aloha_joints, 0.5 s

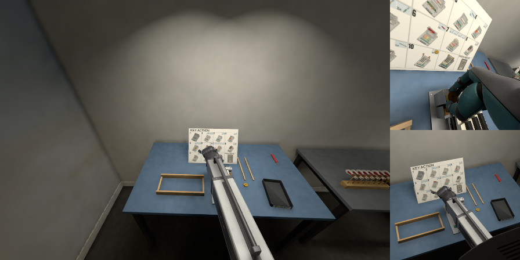R joints -10 85 105 -28 -68 61, 700 47 113, -7 4 -100, 72 -69 -8, 19, tips 16 29 122, 23 63 123, 6 62 123, -8 29 66, -17 31 57. Torso joints 693. Base. Camera 43 174 872, 83 2 -56, 3 -100 0
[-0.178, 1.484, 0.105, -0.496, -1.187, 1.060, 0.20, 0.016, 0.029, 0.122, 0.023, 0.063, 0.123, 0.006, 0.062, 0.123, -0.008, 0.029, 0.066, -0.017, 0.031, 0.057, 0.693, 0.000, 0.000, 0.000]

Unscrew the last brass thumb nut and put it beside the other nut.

[-0.015, 1.482, 0.087, 0.162, -0.945, -0.309, 0.05, 0.017, 0.050, 0.114, 0.022, 0.051, 0.120, 0.006, 0.051, 0.118, -0.008, 0.029, 0.064, -0.017, 0.031, 0.057, 0.693, 0.000, 0.000, 0.000]
